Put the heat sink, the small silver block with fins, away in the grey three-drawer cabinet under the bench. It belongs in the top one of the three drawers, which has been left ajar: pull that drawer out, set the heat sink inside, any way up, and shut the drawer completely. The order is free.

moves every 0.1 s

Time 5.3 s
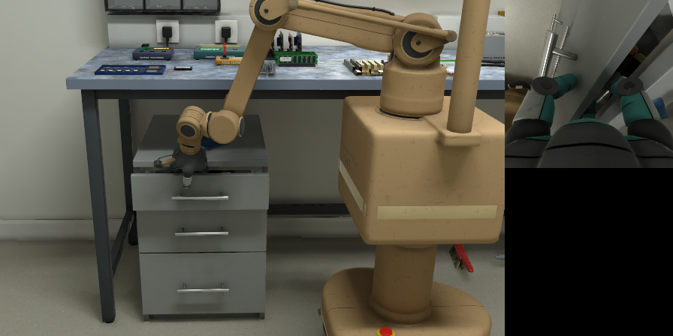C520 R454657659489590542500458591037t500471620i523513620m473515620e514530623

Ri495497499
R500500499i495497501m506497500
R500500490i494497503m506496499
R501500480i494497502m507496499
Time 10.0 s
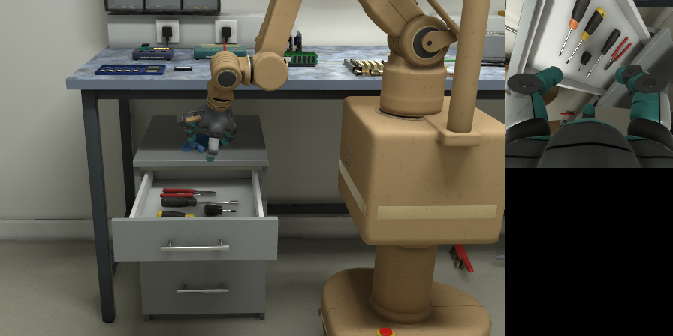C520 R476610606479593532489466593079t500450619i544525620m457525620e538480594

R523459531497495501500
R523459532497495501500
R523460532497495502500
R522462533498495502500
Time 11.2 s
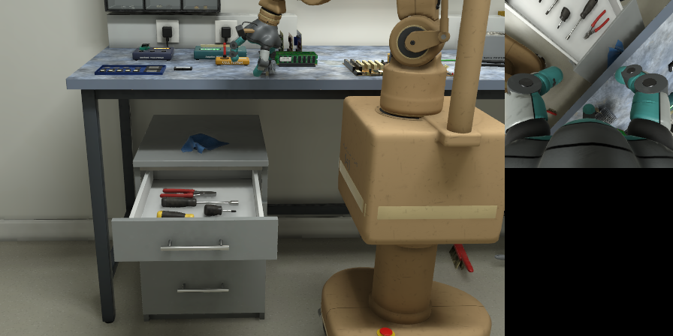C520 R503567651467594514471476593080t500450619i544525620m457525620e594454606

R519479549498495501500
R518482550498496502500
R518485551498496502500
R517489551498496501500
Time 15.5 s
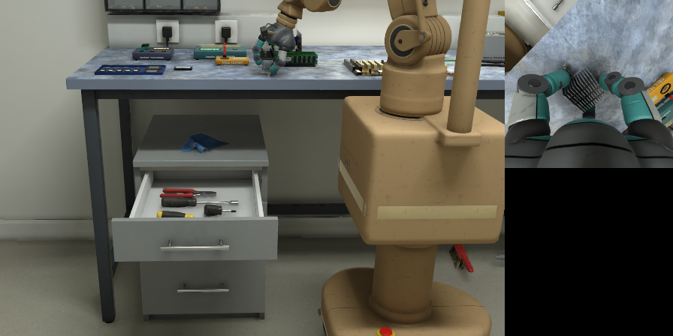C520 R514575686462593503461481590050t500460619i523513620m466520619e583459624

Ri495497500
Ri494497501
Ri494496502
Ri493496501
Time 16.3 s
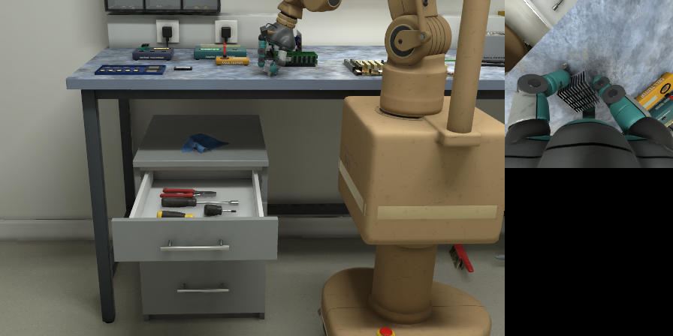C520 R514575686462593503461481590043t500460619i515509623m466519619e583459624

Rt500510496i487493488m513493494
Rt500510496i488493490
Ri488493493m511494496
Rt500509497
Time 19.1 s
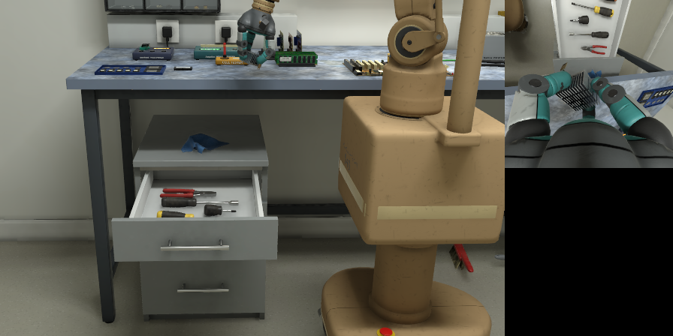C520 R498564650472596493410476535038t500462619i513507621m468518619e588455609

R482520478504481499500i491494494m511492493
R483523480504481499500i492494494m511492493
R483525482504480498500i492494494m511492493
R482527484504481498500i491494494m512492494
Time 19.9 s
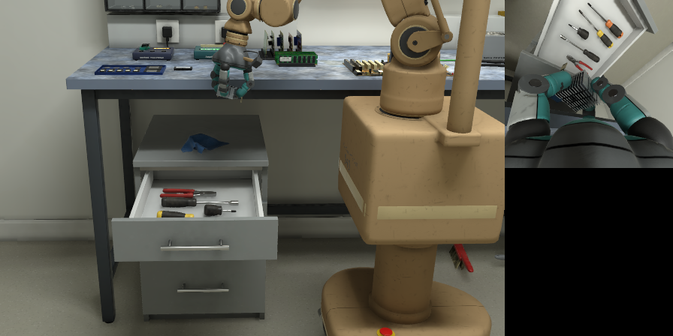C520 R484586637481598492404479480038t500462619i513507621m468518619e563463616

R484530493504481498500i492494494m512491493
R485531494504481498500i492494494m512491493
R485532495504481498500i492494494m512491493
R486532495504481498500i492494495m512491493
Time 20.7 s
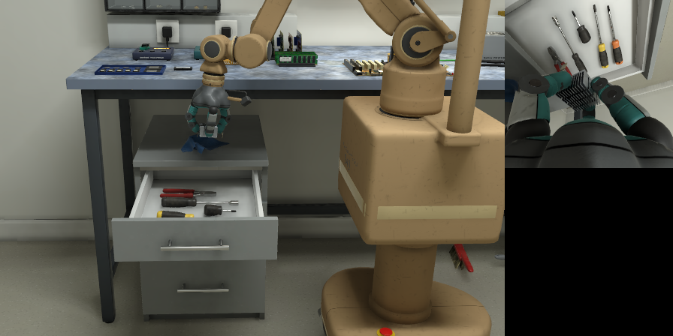C520 R471612632490599495429489431039t500462619i513507621m468518619e537483619

R486532497504481498500i492494494m512491493
R487532497504481498500i493494495m512491493
R488533497504481499500i493494495m512491493
R489533497504481499500i493494495m512491493
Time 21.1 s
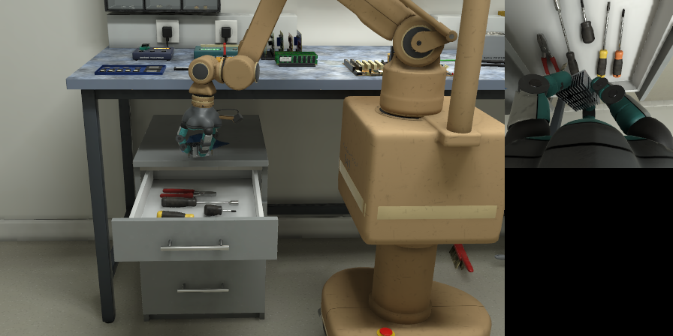C520 R466626631493600498450495413039t500462619i513507621m468518619e527495619

R490536497504484499500i492494495m512491493
R491540497503488499500i493494495m512491493
R492544498502493499500i492494494m512490493
R495546499i492494494m512490493
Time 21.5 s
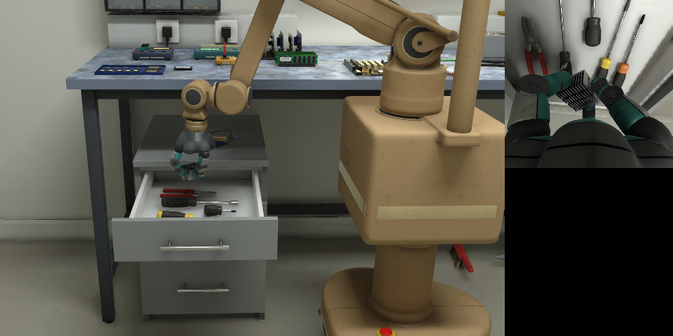C520 R462643630495600501467500406039t500462619i513507622m468518619e518510618

R497543500i493494495m512490493
R499535500i493494495m512490493
R500527500i493494495m512490493
R500523500i493494495m512490493
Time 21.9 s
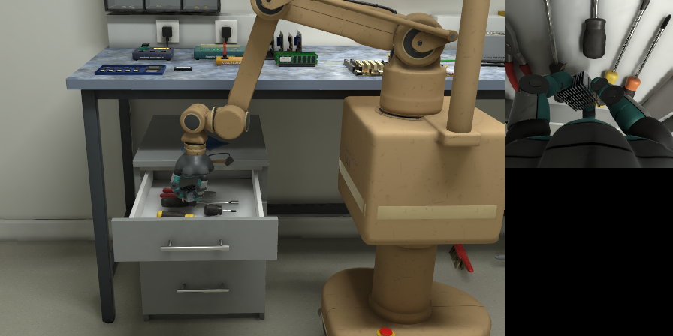C520 R461659630495600502467500406039t500462619i513507622m468518619e514524619

R500521500i493494495m512490493
R501519500i493494495m512490493
R501515500i493494495m512490493
R500511500i493494495m512490493
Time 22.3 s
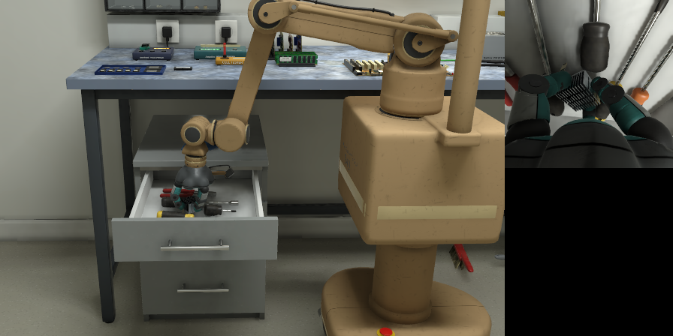C520 R461667630495600502467500406039t500462619i513507622m468518619e512532619

R500507500t500504499i496497498m506495497
Rt500500501i499500500m501500500
R500501500t500499500i501500499m499500500
Rt500499500i502501497
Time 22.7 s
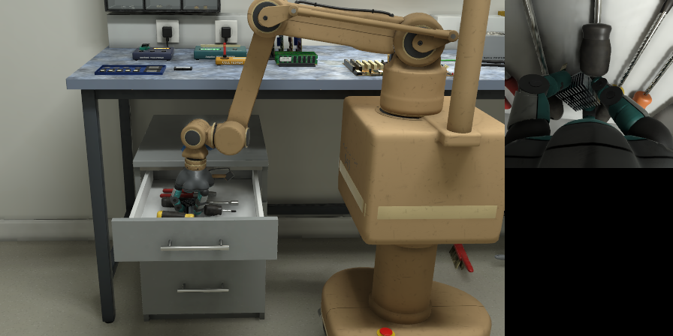C520 R461668630495600502467500406040t500462619i514508622m468519619e512533619

Rt500498500i504502498m499501500
Ri503502496m499501500
Rt500494500i509505497m495503500
Rt500489501i513507499m492505500
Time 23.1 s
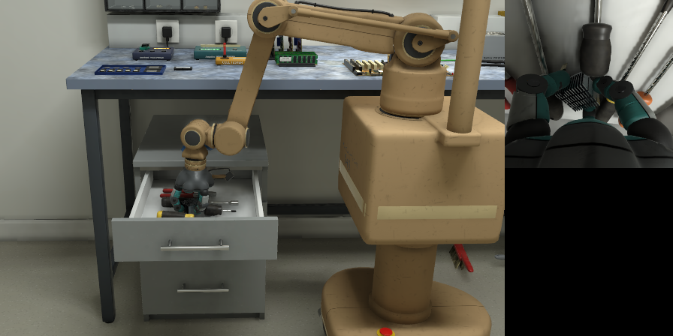C520 R461668630495600502467500406044t500460619i516509618m466520619e512534619

Rt500488501i515509501m494504500
Rt500489501i515509502m497502500
Rt500496500i514508501
Rt500501500m502499500
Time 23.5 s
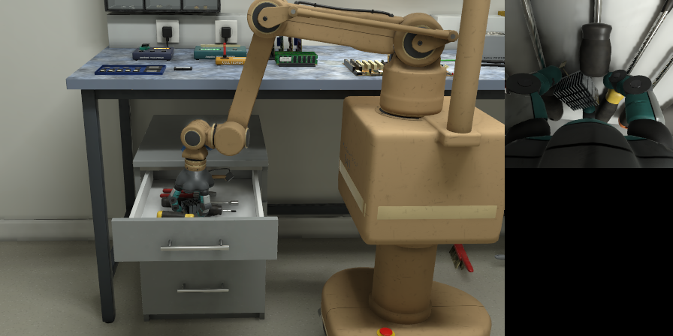C520 R461669630495600502467500406068t500448620i531518619m460523620e512534619

Rt500504500
Rt500505500
Rt500504500
Rt500504500
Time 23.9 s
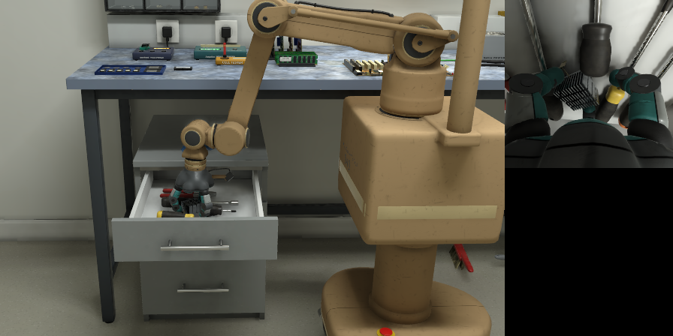C520 R461669630495600502467500406068t500452620i537521619m462522620e512534619

Rt500503500
R500494500t500503500
R500483500
R500471500501501500500
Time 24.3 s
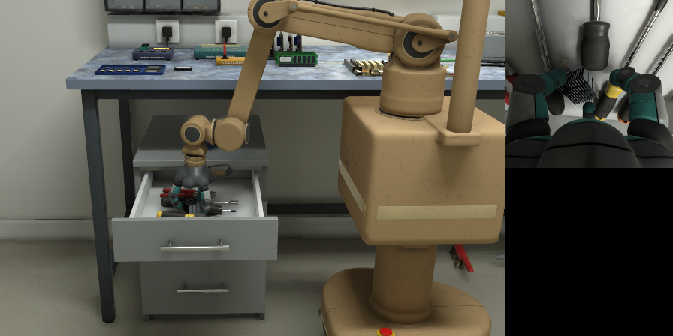C520 R461664630495600502467500406066t500456620i537521619m462522620e513531619

R501463500502504501500t500501500
R501457497504507502500
R501451493507510502500
R502454481508512502500t500503500i498499500m503498500
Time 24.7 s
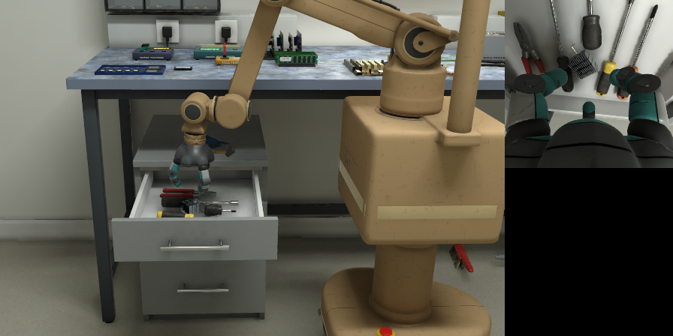C520 R461646628494599510456506410066t500456620i537521619m462522620e516515616

R504464466508514503500i497498499m503498499
R505478453508514503500t500501500i499500500m501499500
R505491446509513503500t500501500i499499500m502499500
R505498444509513503500t500505499i494497499m506496499
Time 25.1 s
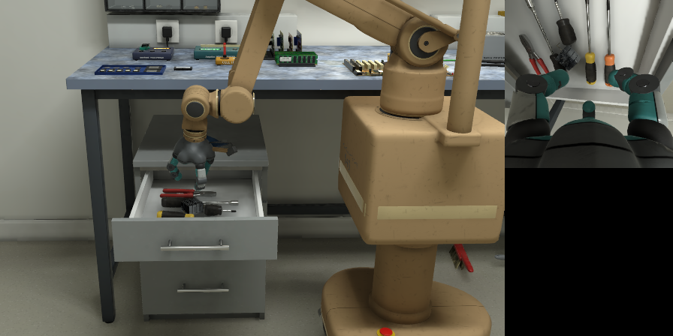C520 R463638609493597523439514422061t500459620i535520619m465520619e519505601

R505500444508513503500t500501500i500500501m501500500
R506500444508513502500t500505499i495497499m505497499
R506500444508513502500t500499501i502501501m498501501
R505501444508513503500
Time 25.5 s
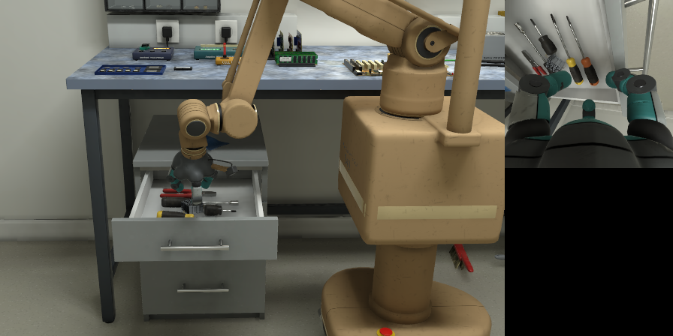C520 R465638586495593536425520436055t500462619i533519619m467519619e520508582

R505501444507513503500
R505508448507512502500m498501500
R505520458506509501500t500499500
R503533473504506501500
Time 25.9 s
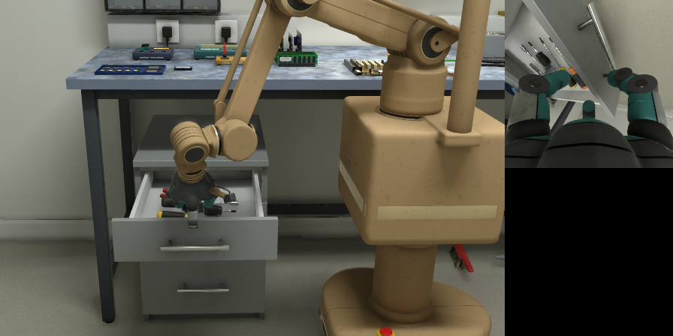C520 R467644566498589545416523451059t500460620i535520620m465520620e522516567

R502540490
R500540502
R500534507
R500523506
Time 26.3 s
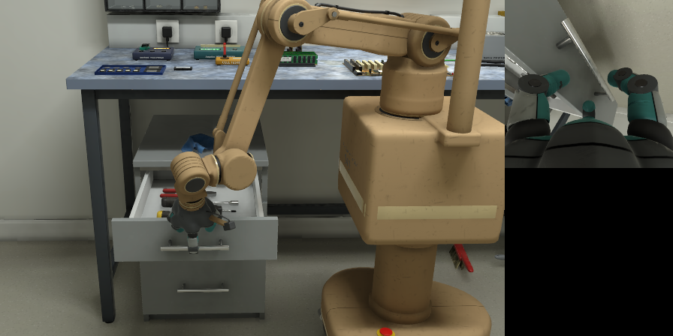C520 R467659567498589546415523452060t500460620i535520620m465520620e519531564

R500511503
hold
hold
hold
hold
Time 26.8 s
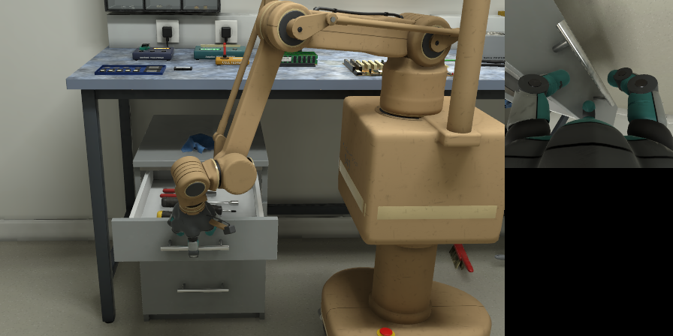C520 R467661567498589546415523452060t500460620i535520620m465520620e518534565

R500499508
R500499517
R499499526
R499499533
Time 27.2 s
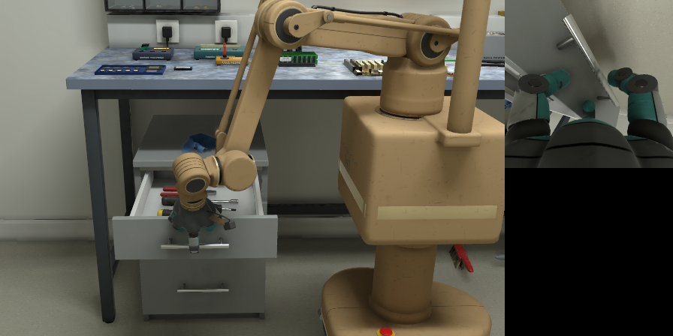C520 R467661574498589545416523451059t500460620i535520620m466520619e517533568

R498500543
R498500549
R498500553t500499500
R498500554m498501501
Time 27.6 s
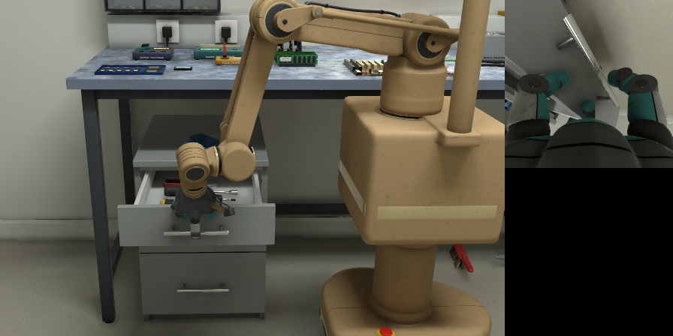C520 R466661593498589545416523451059t500460620i535520620m466520619e514531578

R498500554
R498499554
R498499553t500499500
R498500554m498501501
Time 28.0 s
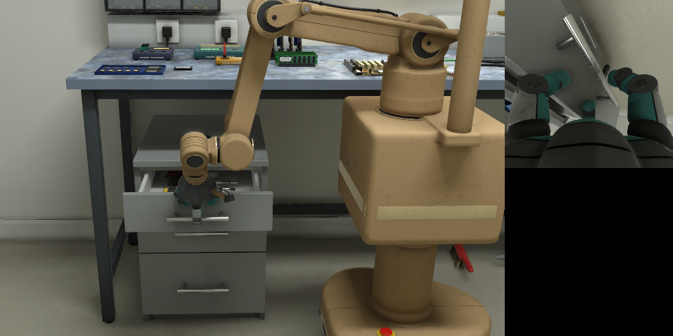C520 R465660614498589545416523451059t500460620i535520620m466520620e512530592

R498500553
R498500553m497502501
R498500553m497502500
R498500554
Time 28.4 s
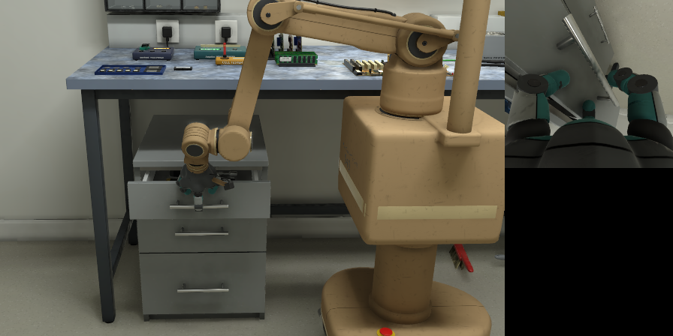C520 R465661635498589545416523451059t500460619i535520620m466520620e511530606

R498500552
R498500549
R498499541
R498499533
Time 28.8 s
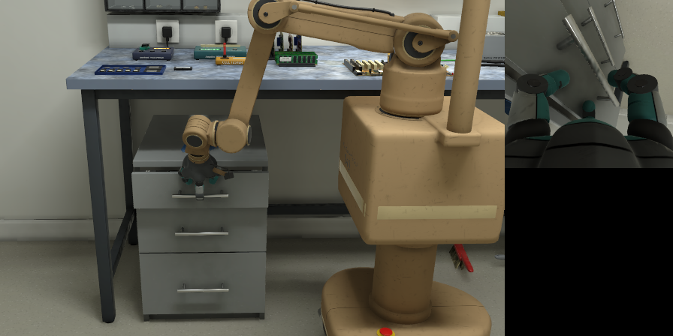C520 R464661653498589545416523451060t500459620i535520620m465520619e512531618

R499500524
R499500518m497502501
R499500514
R499500512
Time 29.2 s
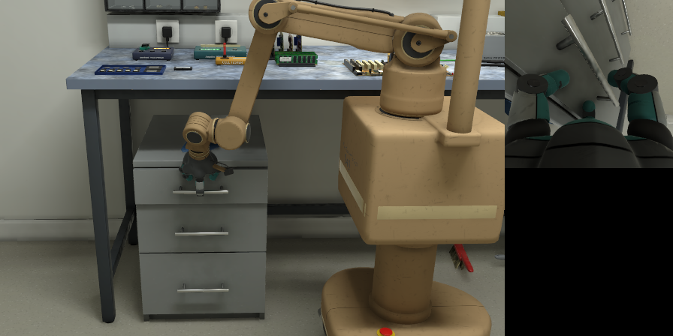C520 R463661661498589546416523452061t500459620i535520620m464521620e513532623

R500499508
Rm500500499
Rm502499500
hold
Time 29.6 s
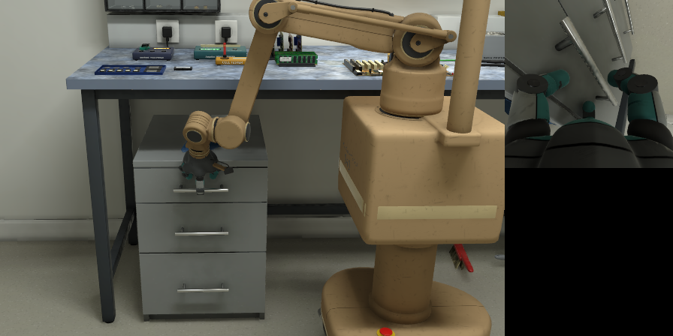C520 R463660662498589546415523452061t500459620i535520620m464521620e514532624

hold
R501496489t500498500i502501500m499500500
R501490477t500495500i505503500m496502500
R501480465t500492500i508505500m493504500
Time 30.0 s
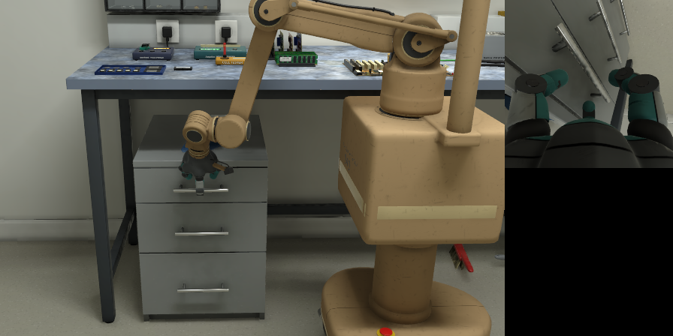C520 R464658656498589546415523452065t500456620i537521620m463521620e513530622

R502472460t500490500i510506500m490506500
R502464459t500488500i511506500m489506500
R502459462t500488500i511506500m489507500
R502457464t500491500i509505500
